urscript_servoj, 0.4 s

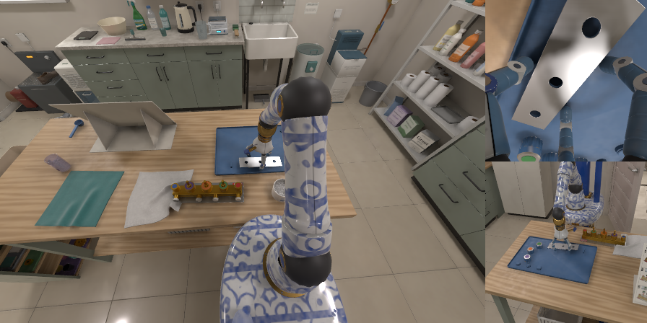R joints -3 36 -2 105 8 39 -7, 517 28 903, 0 7 -100, 100 3 0, 87, tips 0 -51 147, 45 26 147, -45 26 147. Torso joints 573. Base. Head -4 54. Camera 13 146 1588, 59 -4 -81, -7 -100 0
servoj([-0.0549, 0.6308, -0.0385, 1.8397, 0.1445, 0.6777, -0.1240])
rq_move(99)
set_thumb([0.000, -0.051, 0.147])
set_index([0.045, 0.026, 0.147])
set_middle([-0.045, 0.026, 0.147])
set_torso([0.573])
set_base([0.000, 0.000, 0.0000])
set_head([-0.0698, 0.9431])

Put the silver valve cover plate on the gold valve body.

rq_move(122)
set_thumb([0.000, -0.049, 0.146])
set_index([0.037, 0.021, 0.147])
set_middle([-0.039, 0.022, 0.147])
